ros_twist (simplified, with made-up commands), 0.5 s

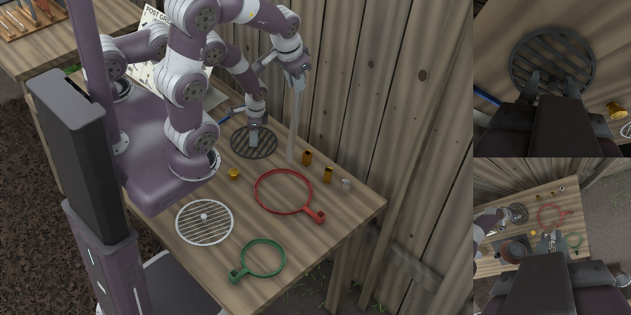R 393 -217 501, 29 -2 -96, -9 -100 -1, 16. L 513 60 22, -1 0 -100, -72 -70 1, 50. Base. Camera -490 -964 1427, 46 51 -73, 74 -67 0

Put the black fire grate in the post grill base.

right_twist: {linear: {x: -0.001, y: 0.000, z: 0.000}, angular: {x: 0.00, y: 0.00, z: 0.00}}
right_gripper: {position: 0.006}
left_twist: {linear: {x: -0.001, y: 0.000, z: -0.003}, angular: {x: 0.00, y: 0.01, z: 0.00}}
left_gripper: {position: 0.016}
cmd_vel: {linear: {x: 0.000, y: 0.000}, angular: {z: 0.000}}
